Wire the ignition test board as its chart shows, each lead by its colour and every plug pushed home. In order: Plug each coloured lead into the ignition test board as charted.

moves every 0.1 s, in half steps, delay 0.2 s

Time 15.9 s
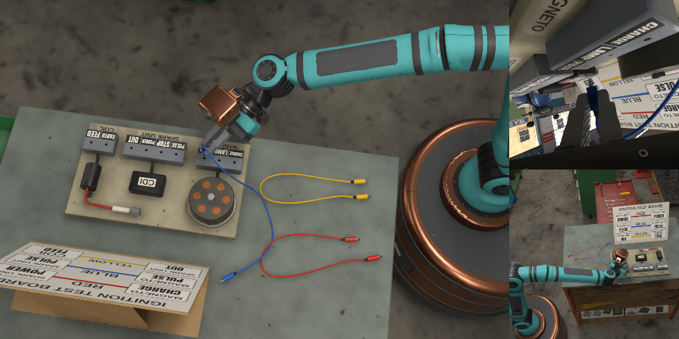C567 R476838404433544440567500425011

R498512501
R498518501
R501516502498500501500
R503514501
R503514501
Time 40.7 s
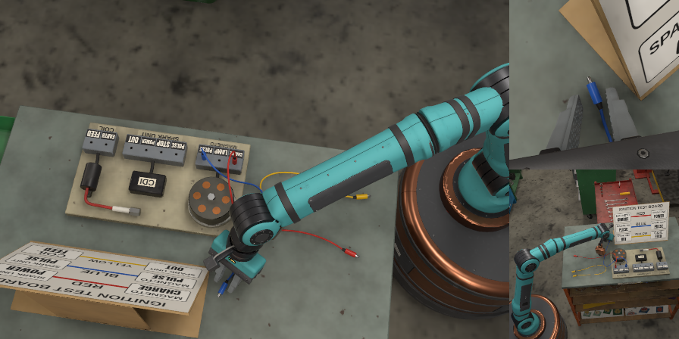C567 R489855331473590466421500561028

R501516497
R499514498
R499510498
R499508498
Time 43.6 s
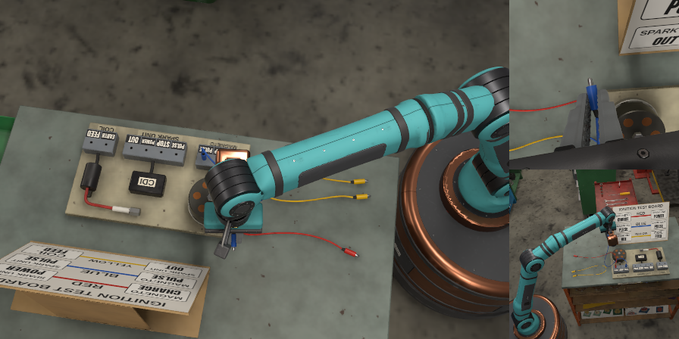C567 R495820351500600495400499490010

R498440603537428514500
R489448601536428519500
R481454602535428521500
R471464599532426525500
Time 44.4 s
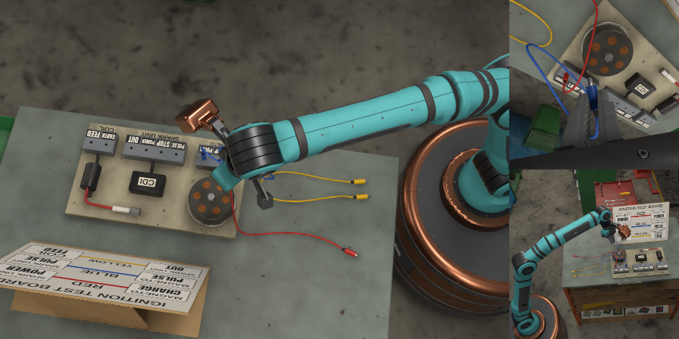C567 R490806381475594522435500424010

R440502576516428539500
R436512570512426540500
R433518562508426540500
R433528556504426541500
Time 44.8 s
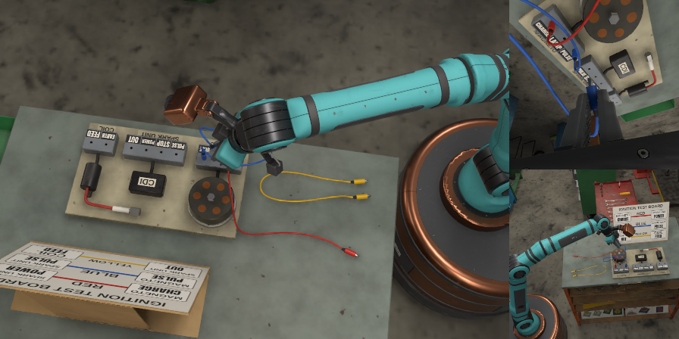C567 R483805392454587519463500407010

R434536549499428540500
R443542542497434539500
R449542535494440536500
R457544528493444534500
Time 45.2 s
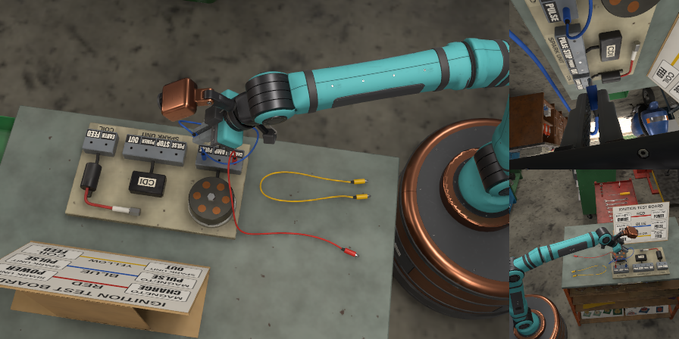C567 R473809400434575499501500400010

R464548523492448531500
R469552520489450529500
R472558516488450526500
R476570515486450526500
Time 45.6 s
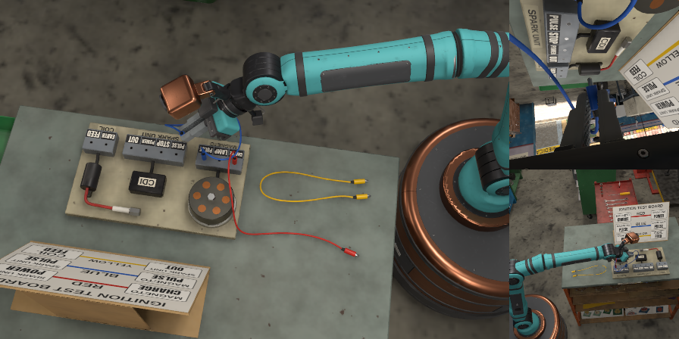C567 R465817404426563475532500405010

R479576512485452524500
R484578508486460520500
R489568506490470514500
R495552504493482509500
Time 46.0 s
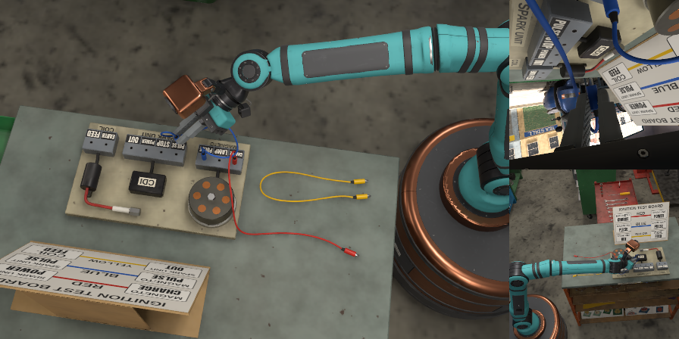C567 R461829406429550450558500418010

R499534503496490506500
hold
hold
hold
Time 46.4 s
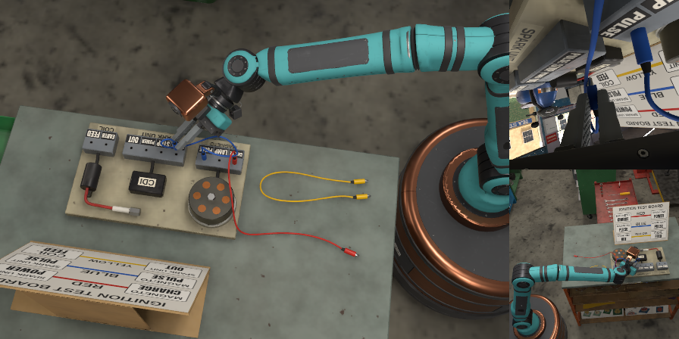C567 R459837407432544441565500424010

hold
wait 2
R502492499500492500500
R502486499500482500500
R500476500501464502500
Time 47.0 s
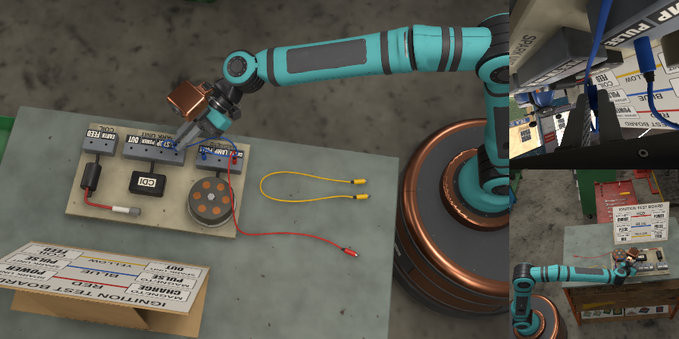C567 R459838407433544440566500425010

R500470500501450502500
R501476502500436500500
R503486501500430500500
R503502503499426498500
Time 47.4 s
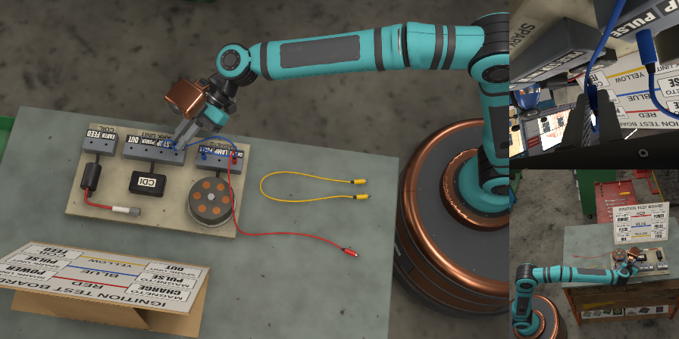C567 R459835407444544430578501438010

R504514505497428499500
R503520503497440499500
R505520502497454499500
R504512501
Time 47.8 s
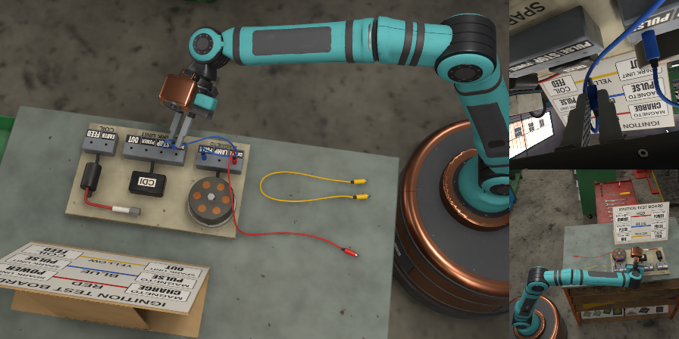C567 R459835407469544416594501466010

R505504502500486500500
R503500501
R503498501
hold
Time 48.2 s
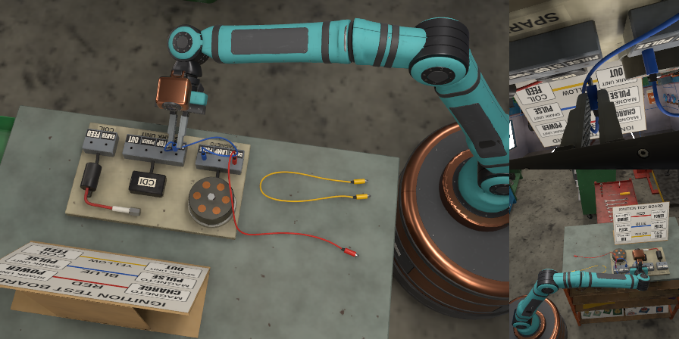C567 R459838407486544411599500484010

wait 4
R506488504
R508478510
R514462523
R521452531
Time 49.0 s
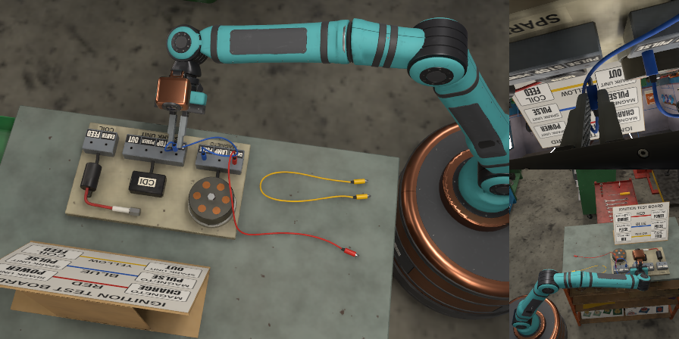C567 R459838407487544411599500485010

R527448539498500501500
R527452541
R521468531
R509488514
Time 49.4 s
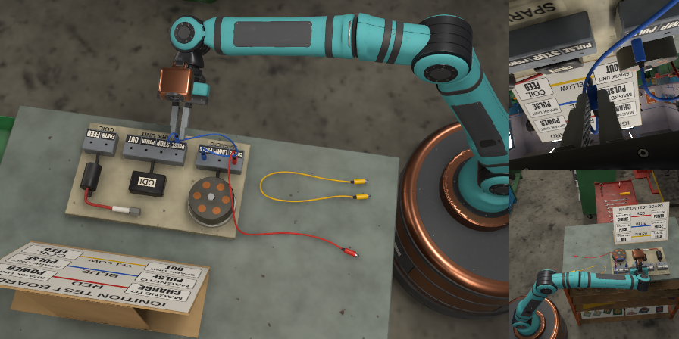C567 R461832411486544411599500485010

R495510491
R484528472
R478538463
R480540462
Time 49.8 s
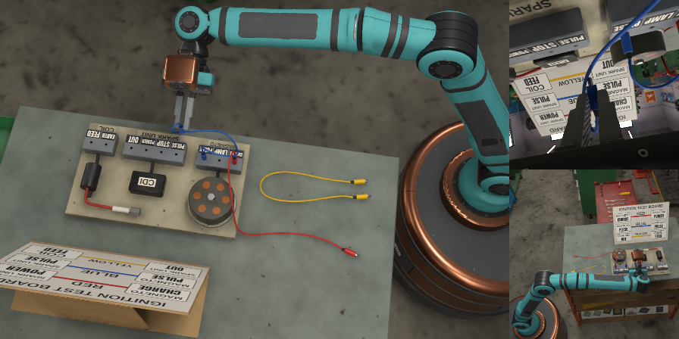C567 R463830413487543411599500485010

R486534471
R490526478
R496516489
hold
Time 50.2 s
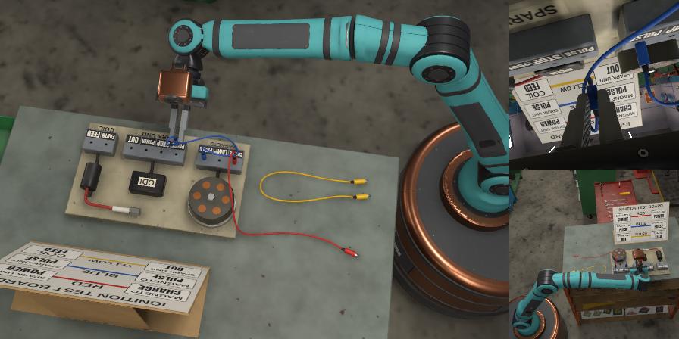C567 R460836408487543411599500485010

hold
hold
hold
hold
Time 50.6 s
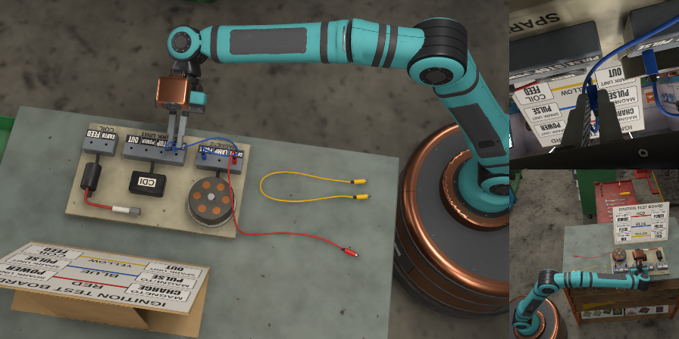C567 R459838407487543411599500485010

hold
R503488503504500501500
R503476509510500499500
R505454520520500497500
R506436530530500496500
R507420544540500494500
R507414557545500495500
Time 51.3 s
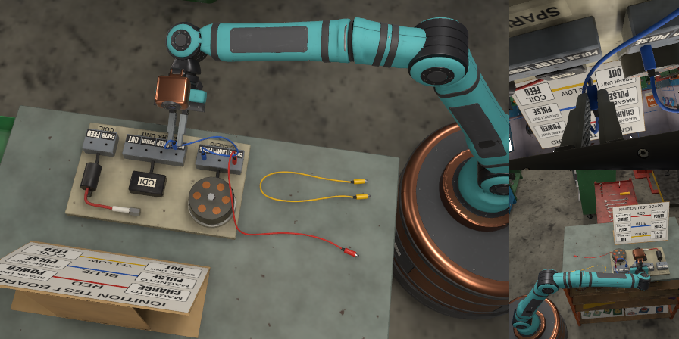C567 R459836408487547413599500485010

R508416569543500495500
R508422578538500495500
R509434580532500495500
R510448577527500497500
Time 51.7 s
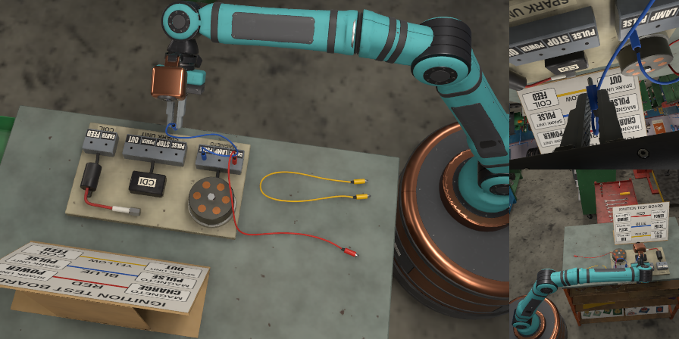C567 R460823416489567426599500486010

R508462563520500497500
R508474546
R506484528
hold
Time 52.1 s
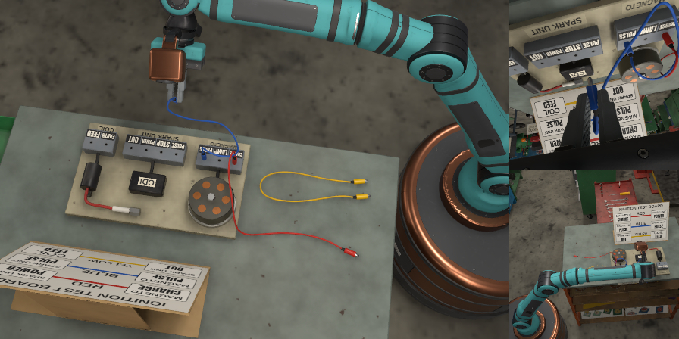C567 R461815428490576436599500486010

hold
hold
hold
R500508494494498502500
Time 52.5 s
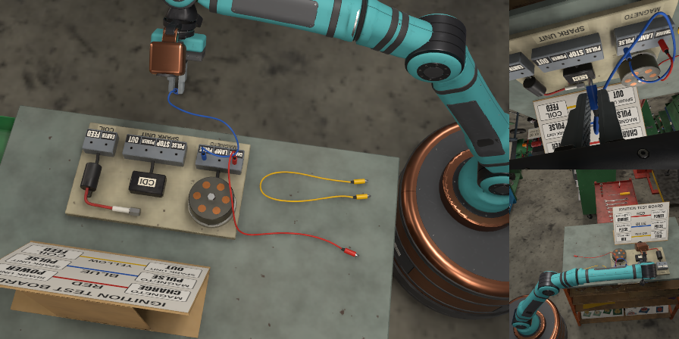C567 R461814430491577437599500486010

R499524485484494503500
R496550472469486502500
R495572462455480503500
R493582450450478503500
R494582441450478503500
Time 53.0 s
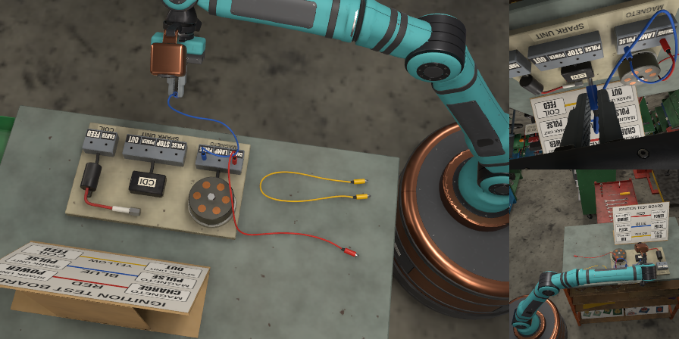C567 R461817428492574433599500488010

R496572434456480501500
R499562430464482500500
R499548432474486499500
R501536438
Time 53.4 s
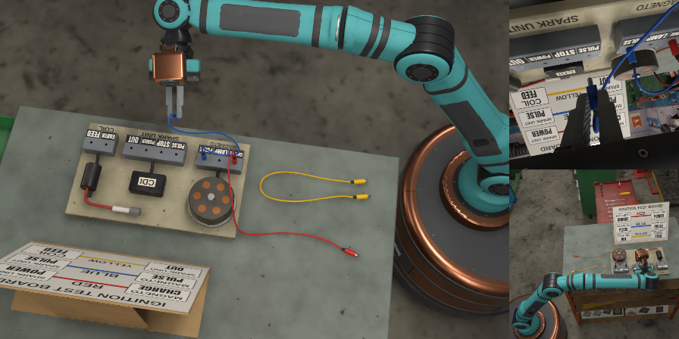C567 R459831418500552415600500501010

R503520448491496499500
R503512461
hold
hold
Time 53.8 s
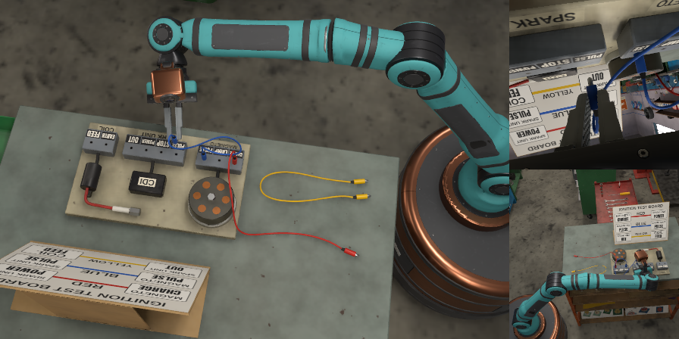C567 R459837410505545411600500506010

hold
R502498499
hold
hold
R502506499501500502500
